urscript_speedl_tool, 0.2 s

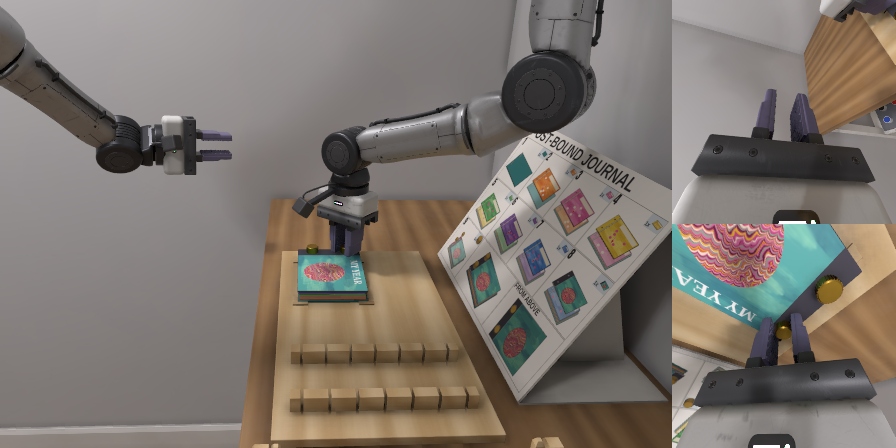R 31 404 895, 0 100 0, -79 0 61, 19. L -192 246 959, 94 6 32, -3 99 -10, 21. Base. Camera 452, 1 38 93, 100 -3 0

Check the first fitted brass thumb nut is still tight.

speedl(in_tool([0.000, 0.000, 0.002, 0.00, 0.00, 1.30]), a=5) # right
rq_move(255) # right
speedl(in_tool([0.000, 0.000, 0.000, 0.00, 0.00, 0.00]), a=5) # left
rq_move(198) # left
set_base([0.000, 0.000, 0.00])
